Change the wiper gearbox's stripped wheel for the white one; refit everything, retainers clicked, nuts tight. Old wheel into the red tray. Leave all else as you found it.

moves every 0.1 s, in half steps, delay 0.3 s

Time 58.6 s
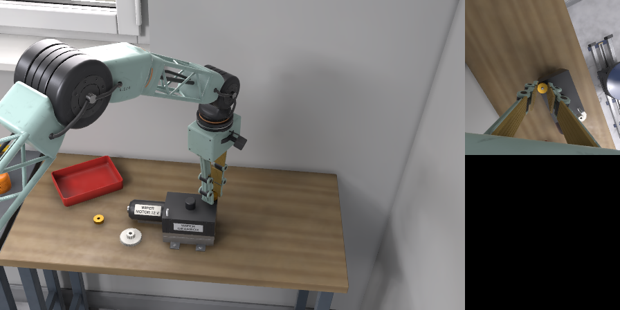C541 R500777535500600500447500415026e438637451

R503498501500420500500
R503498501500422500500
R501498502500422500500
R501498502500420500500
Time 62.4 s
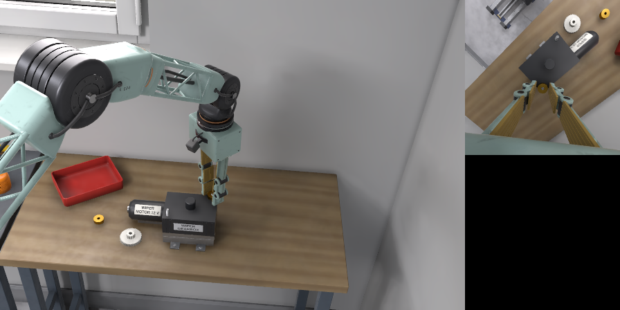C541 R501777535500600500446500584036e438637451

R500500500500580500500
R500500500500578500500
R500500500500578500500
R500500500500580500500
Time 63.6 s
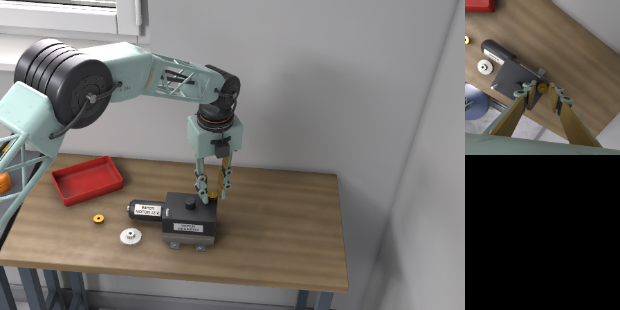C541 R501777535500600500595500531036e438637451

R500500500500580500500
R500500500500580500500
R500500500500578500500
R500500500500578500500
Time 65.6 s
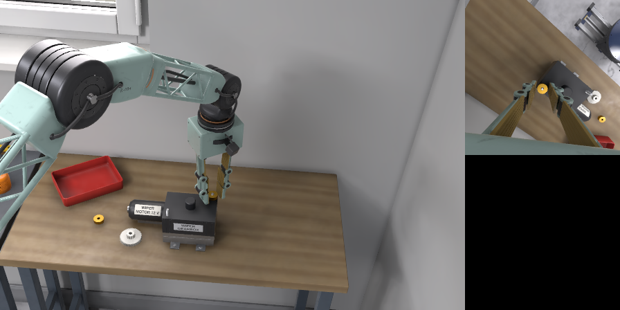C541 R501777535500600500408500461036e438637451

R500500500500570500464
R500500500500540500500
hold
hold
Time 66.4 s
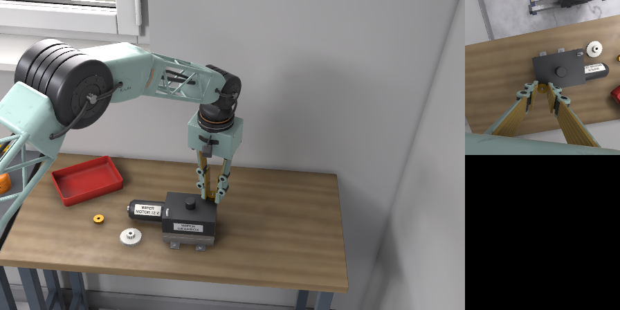C541 R500777535500600500407500538026e438637451

hold
R500500500500466500500
R500500500500432500500
R500500500500420500500
R500500500500420500500
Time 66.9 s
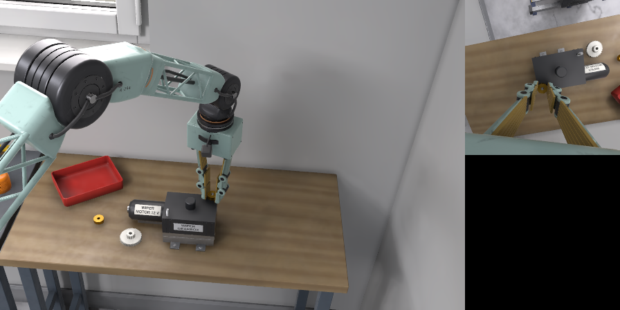C541 R500777535500600500407500538026e438637451

R500500500500420500500
R500500500500422500500
R500500500500420500500
R500500500500420500500
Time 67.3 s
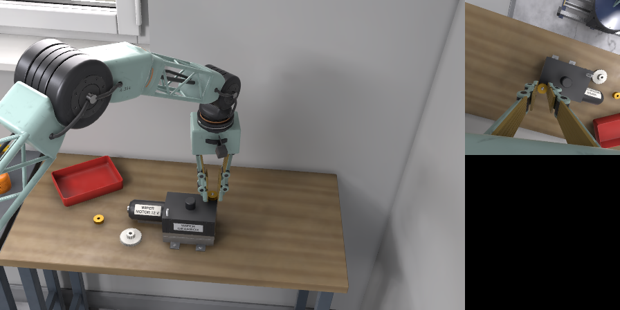C541 R500777535500600500402500482026e438637451

R500500500500422500500
R500500500500422500500
R500500500500420500500
R500500500500420500500
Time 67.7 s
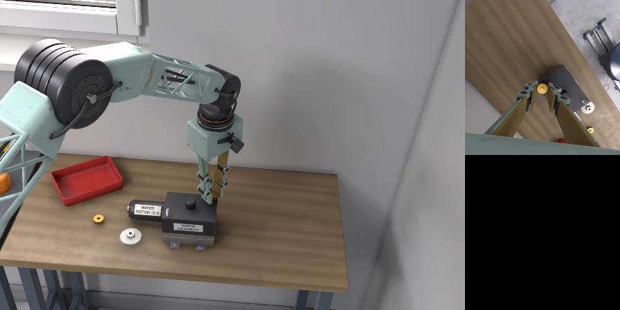C541 R501777535500600500430500429026e438637451

R500500500500420500500
R500500500500420500500
R500500500500422500500
R500500500500422500500
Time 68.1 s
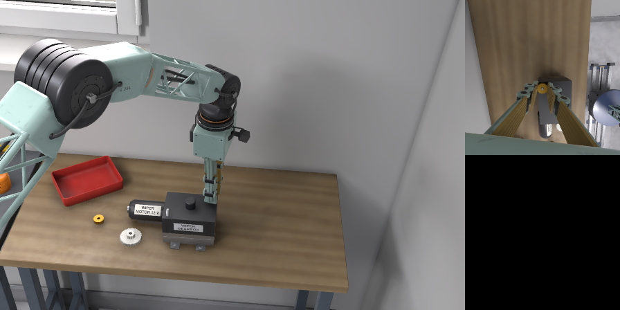C541 R501777535500600500483500402026e438637451

R499500498500420500500
R499500498500420500500
R499500498500420500500
R499500498500420500500
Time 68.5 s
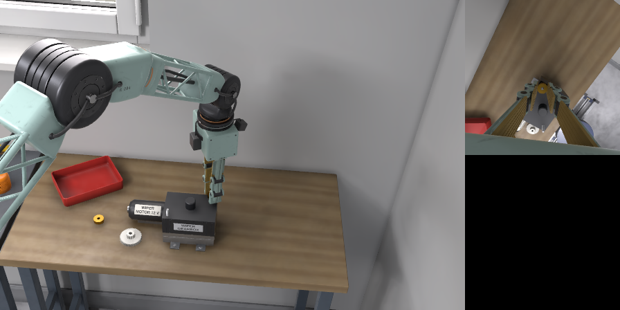C541 R501777535500600500542500409026e438637451

R499500498500422500500
R499500498500420500500
R499500498500420500500
R499500498500422500500
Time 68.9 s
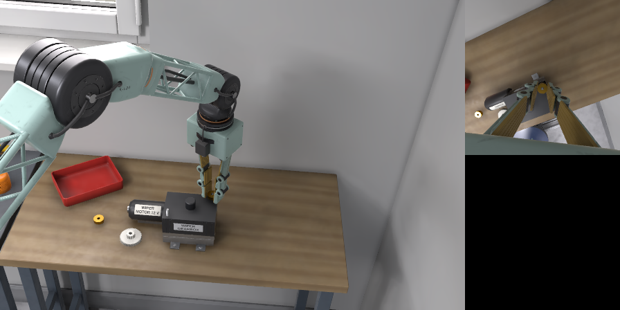C541 R501777535500600500587500450026e438637451

R501500497500422500500
R501500497500420500500
R502500499500420500500
R500500500500422500500
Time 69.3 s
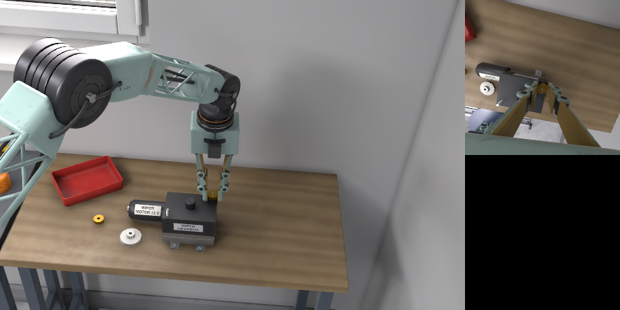C541 R500777535500600500600500509026e438637451

R502500499500422500500
R502500499500420500500
R502500499500420500500
R502500499500420500500
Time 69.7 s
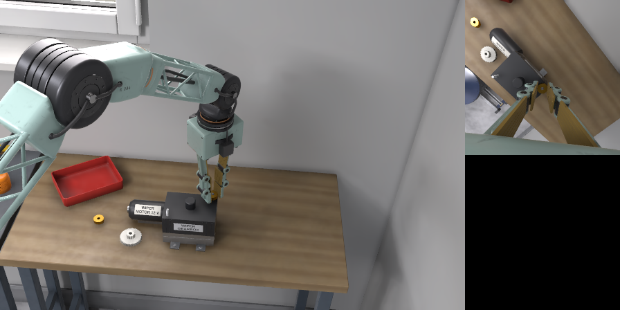C541 R500777535500600500577500564026e438637451

R502500499500420500500
R502500499500420500500
R502500499500422500500
R502500499499422498500
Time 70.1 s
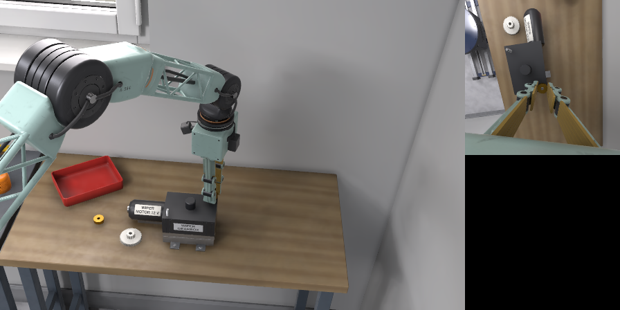C541 R500777535500600500526500597026e438637451

R502500499500420500500
R502500499500430500510
R502500499500462500500
hold
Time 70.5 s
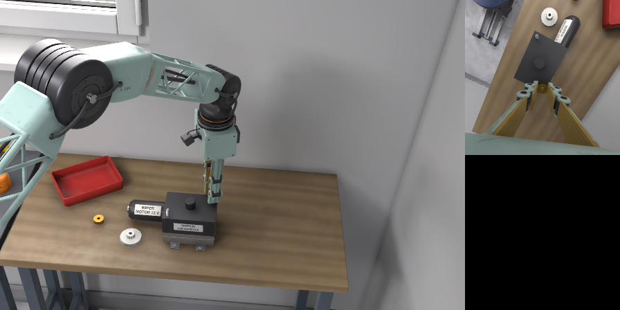C541 R500777535500600500466500594026e438637451

R500500500500500500500
hold
hold
hold
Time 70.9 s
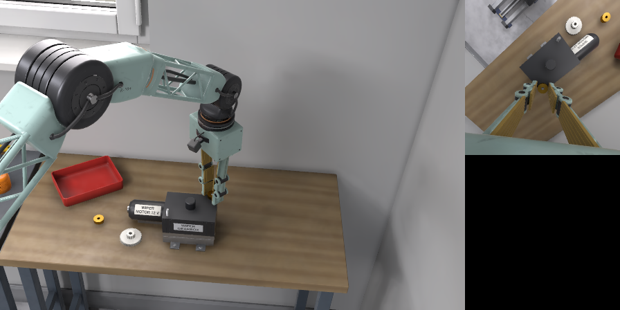C541 R501777534499600500438500578036e438637451

hold
R500500500500534500500
R500500500500568500500
R500500500499578498500
R500500500499578498500
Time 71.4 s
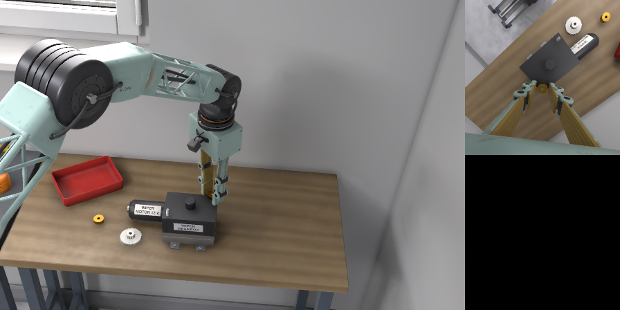C541 R500777535499600500438500578036e438637451

R500500500500580500500
R500500500500580500500
R500500500500580500500
R500500500500580500500
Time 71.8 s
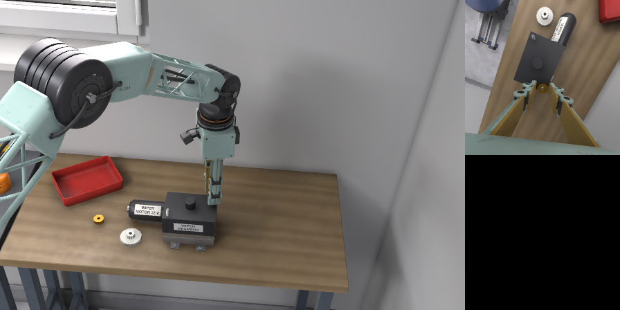C541 R500777535500600500488500599036e438637451

R500500500500578500500
R500500500500578500500
R500500500500580500500
R500500500500580500500
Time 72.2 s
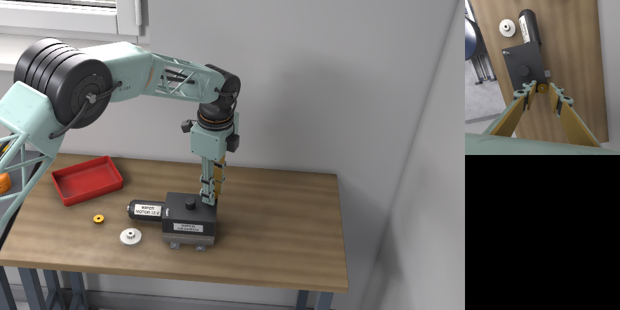C541 R500777535500600500548500588036e438637451

R500500500500580500500
R500500500500578500500
R500500500500578500500
R500500500500578500500
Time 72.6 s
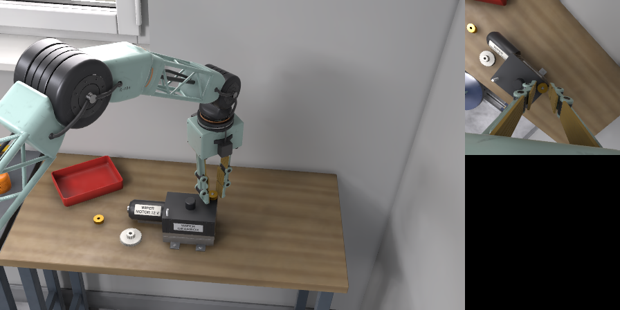C541 R500777535500600500590500544036e438637451

R500500500500578500500
R500500500500580500500
R500500500500580500500
R500500500500578500500
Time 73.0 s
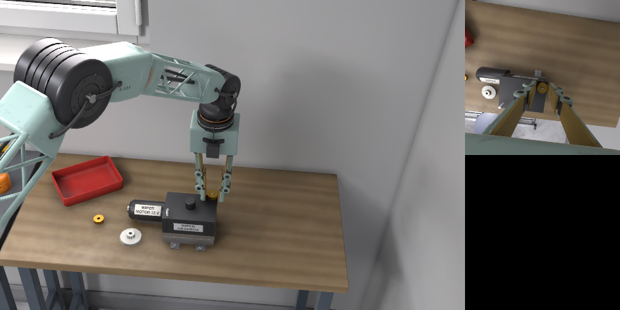C541 R500777535500600500599500486036e438637451

R500500500500578500500
R500500500500580500500
R500500500500580500500
R500500500500578500500
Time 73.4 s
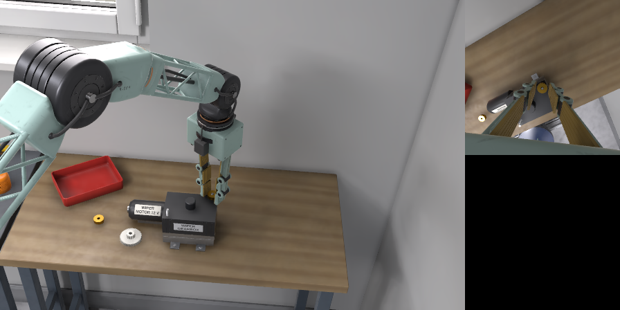C541 R500776535500600500578500437036e438636451

R500500500500578500500
R500500500500580500500
R500500500500580500500
R500502500500578500500
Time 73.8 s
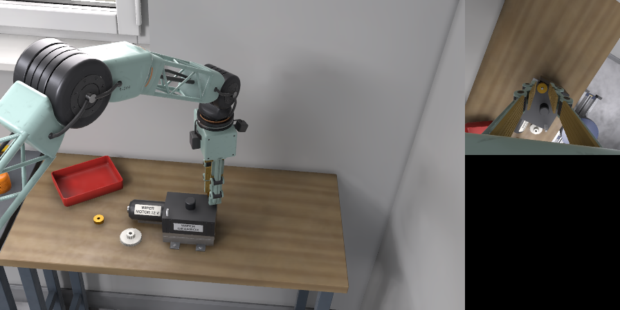C541 R501776535500600500521500402036e438637451

R500500500500580500500
R500500500500580500500
R500500500500578500500
R500500500500578500500
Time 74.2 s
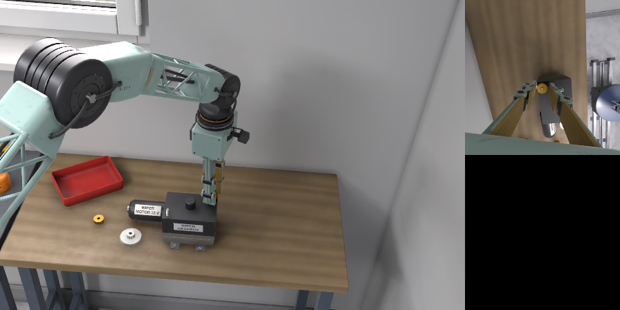C541 R500777535500600500461500408036e438637451

R500500500500580500500
R500500500500580500500
R500500500500578500500
R500500500500580500500
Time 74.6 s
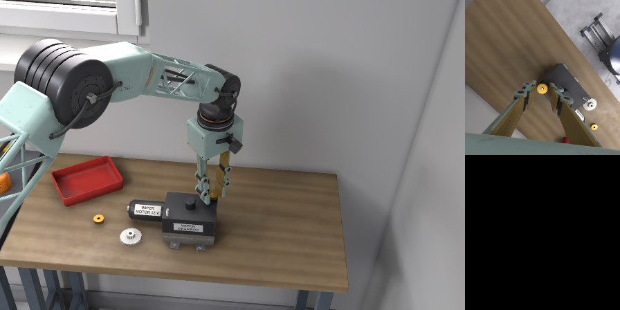C541 R500777535500600500415500447036e438637451

R500498500500580500500
R500500500500570500464
R500500500500540500500
R500500500500512500500
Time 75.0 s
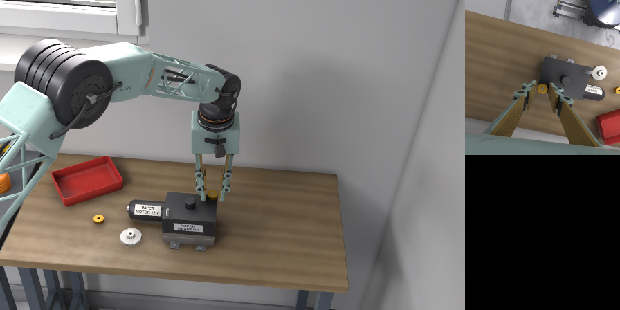C541 R500777535500600500400500497036e438637451

hold
hold
hold
hold
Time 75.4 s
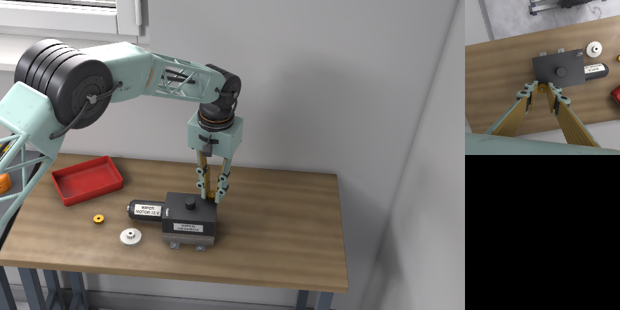C541 R500777535500600500407500538026e438637451

R501500502500466500500
R501500502500432500500
R501500502502420499500
R500500500502420499500
R500500500500420500500
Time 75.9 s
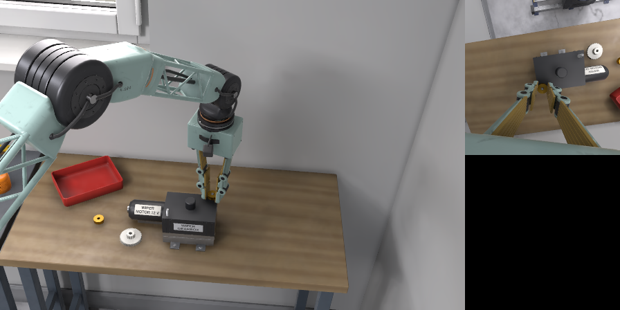C541 R500777535500600500404500528026e438637451

R501500502500420500500
R500500500500422500500
R500500500500420500500
R500500500500420500500
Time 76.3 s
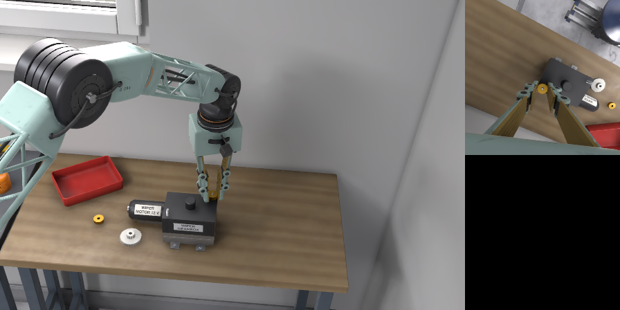C541 R501777535500600500405500468026e438637451

R500500500500422500500
R500500500500422500500
R498500501500420500500
R498500501500420500500
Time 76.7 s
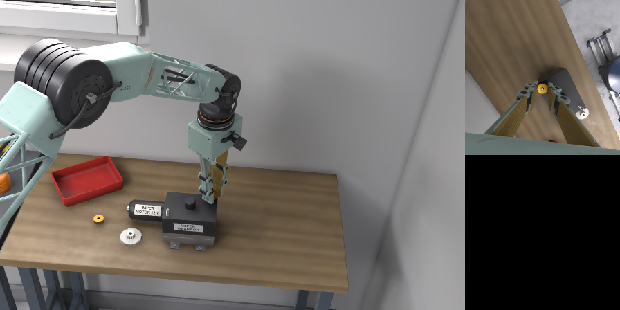C541 R501776535500600500441500419026e438637451

R500500500500420500500
R499500498500420500500
R499500498500420500500
R499500498500420500500
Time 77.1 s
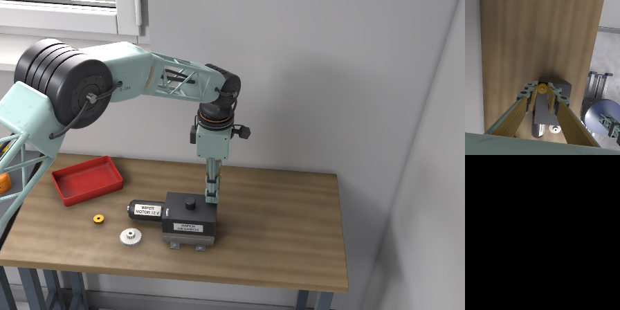C541 R501776535500600500498500400026e438637451

R499500498500422500500
R499500498500422500500
R499500498500420500500
R499500498500420500500
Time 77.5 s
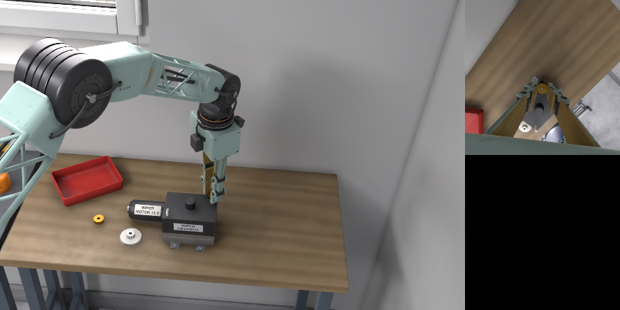C541 R501776535500600500556500417026e438637451

R499500498500420500500
R499500498500420500500
R499500498500420500500
R501500497500420500500
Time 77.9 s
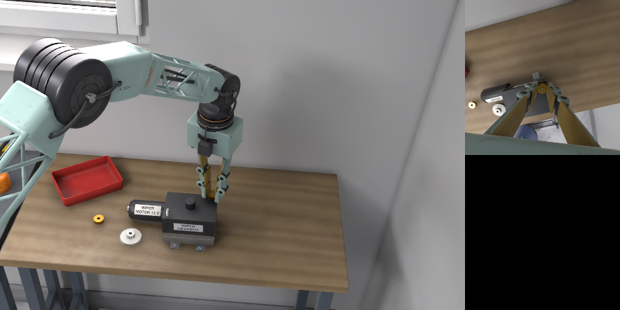C541 R501776535500600500593500464026e438637451

R501500497500420500500
R501500497500420500500
R501500497500422500500
R502500499500422500500
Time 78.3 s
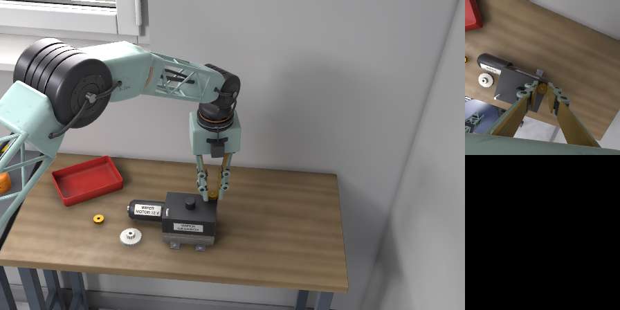C541 R500776535500600500597500524026e438636451

R502500499500420500500
R502500499500420500500
R502500499500422500500
R502500499500420500500
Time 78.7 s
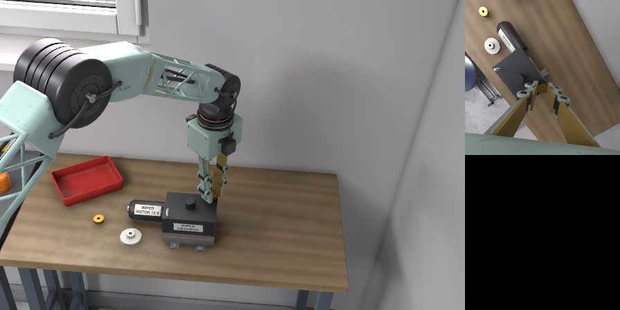C541 R500776535500600500566500575026e438637451

R502500499500420500500
R502500499500420500500
R502500499500420500500
R502500499500422500500
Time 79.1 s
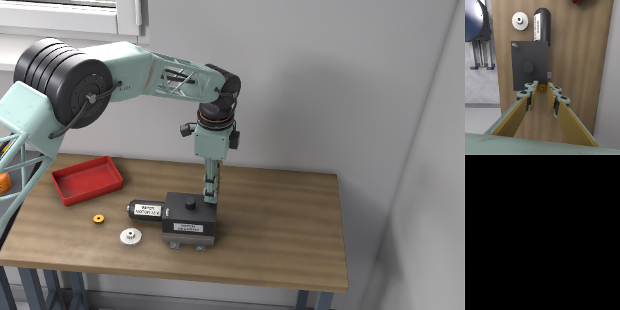C541 R500776535500600500511500599026e438637451

R502500499500432500510
R503500501500460500500
hold
R500500500
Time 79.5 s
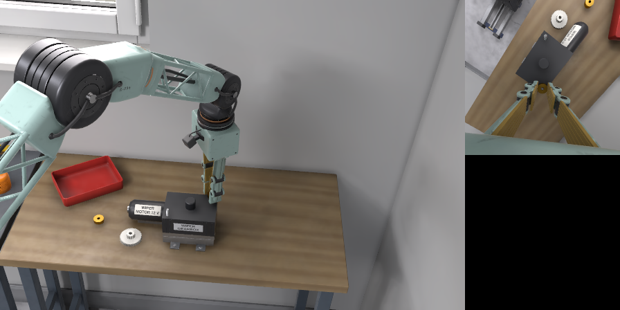C541 R500776535500600500452500588026e438637451

hold
hold
hold
R500500500500536500500
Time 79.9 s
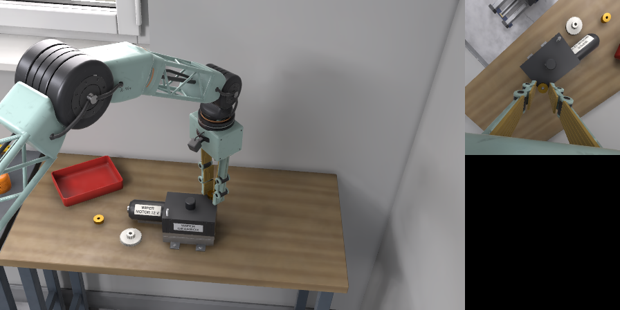C541 R501776535500600500437500578036e438637451

R500500500500570500500
R500500500500580500500
R500500500500580500500
R500500500500582500500
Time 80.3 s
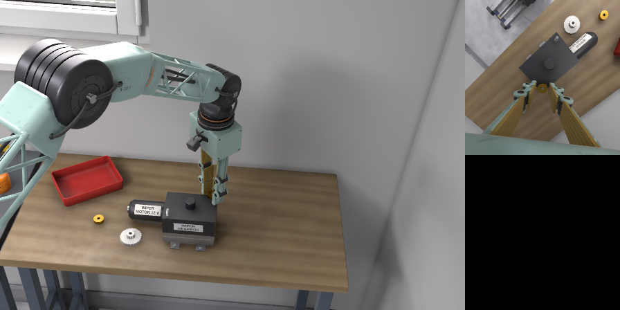C541 R500776535500600500446500584036e438637451

R500500500500582500500
R500502500500582500500
R500502500500582500500
R500500500500580500500
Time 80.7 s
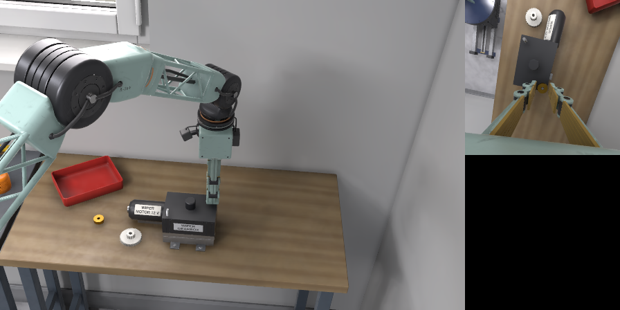C541 R500776535500600500505500600036e438637451

R500500500500580500500
R500500500500580500500
R500502500498580501500
R500500500498582501500
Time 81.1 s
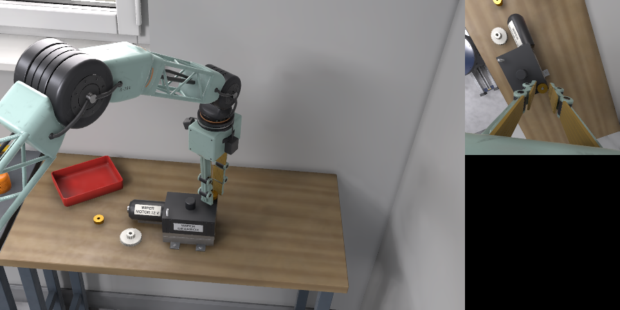C541 R500776535500600500563500578036e438636451

R500500500500582500500
R500500500500580500500
R500500500500580500500
R500502500500570500464
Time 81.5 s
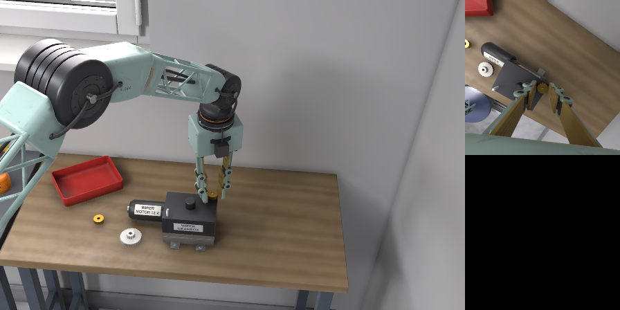C541 R501777535500600500596500526036e438637451

R500500500500542500500
hold
hold
hold
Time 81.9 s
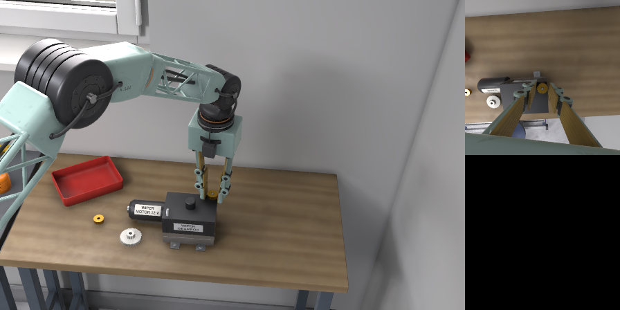C541 R500777535500600500595500468036e438637451

hold
hold
R500500500500466500500
R500498500500432500500
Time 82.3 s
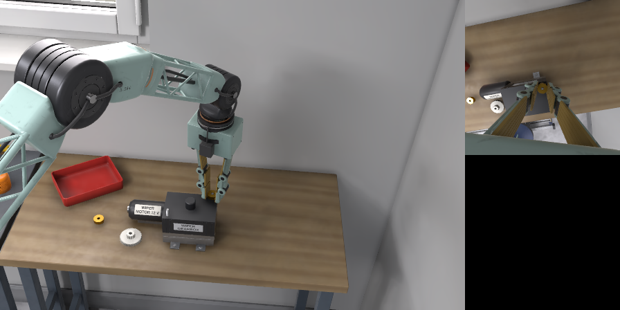C541 R500777535500600500593500463026e438637451

R500498500500418500500
R500498500500418500500
R500498500500418500500
R500498500500418500500
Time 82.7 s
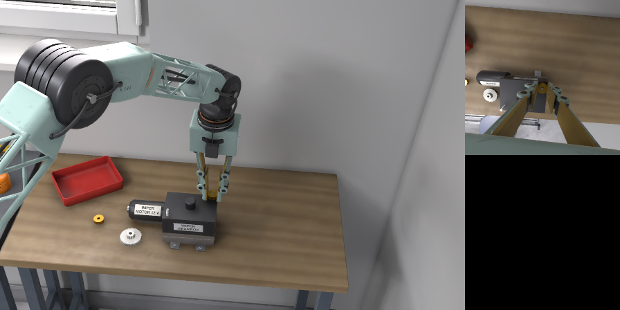C541 R500777535500600500600500495026e438637451

R500496500500418500500
R500496500500418500500
R500496500500420500500
R500496500500418500500
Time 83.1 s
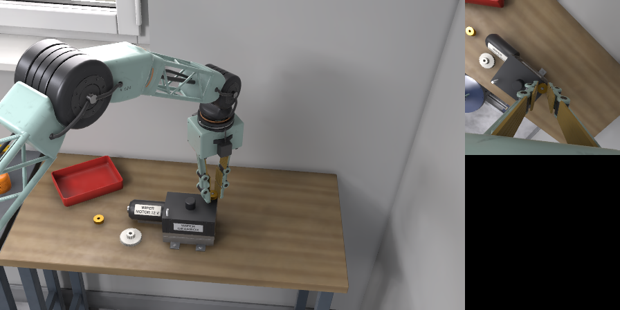C541 R500777535500600500584500555026e438637451

R500494500500418500500
R500494500500418500500
R500494500500418500500
R500494500500420500500
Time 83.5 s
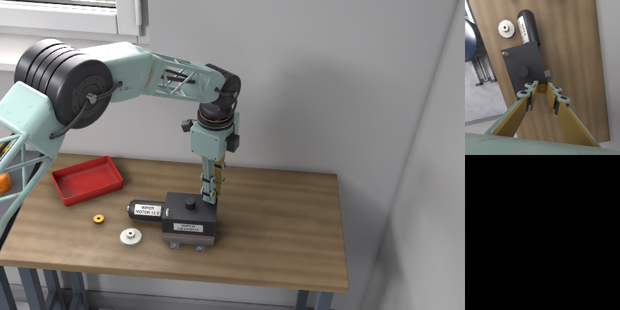C541 R500777535500600500535500593026e438637451

R500494500500420500500
R500492500500418500500
R499496498500428500500
R499502498500460500500
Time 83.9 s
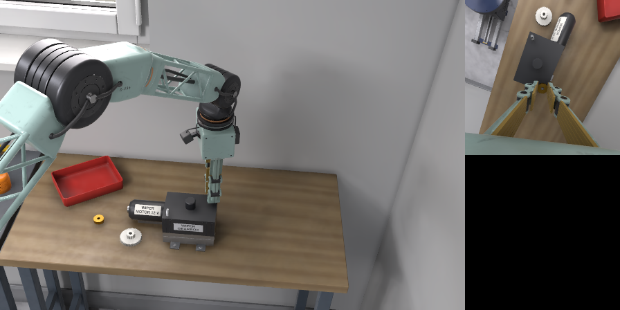C541 R500776535500600500475500597026e438637451

hold
hold
R500484500500504500500
R501468502500510500500
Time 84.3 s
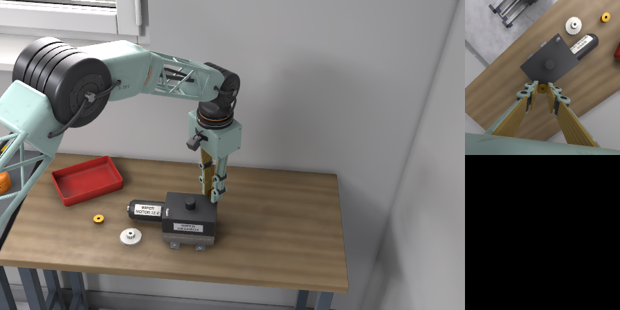C541 R500775535500600500437500578026e438636451

R504458502500526500500
R509466508501542502500
R518488520501556502500
R528514528498564501500
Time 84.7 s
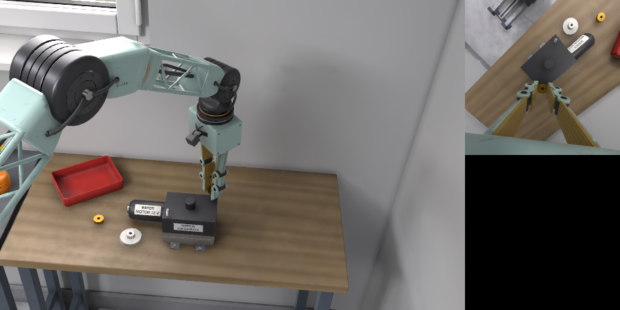C541 R500772535500600500440500580026e437635450

R531532533498568501500
R530538531502568499500
R529538530502568496500
R528540528501566497500
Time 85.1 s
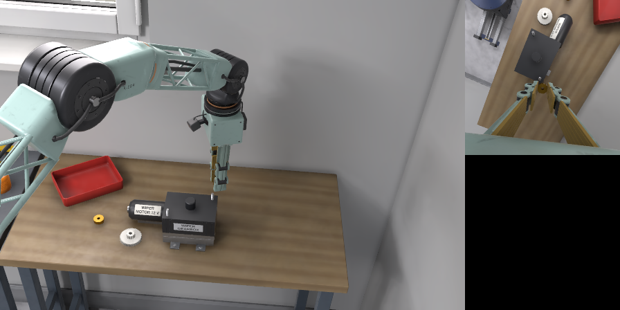C541 R505770539499600499483501598026e439639452

R525542527502566499500
R524544525502568499500
R523544524502568496500
R522546522502568496500
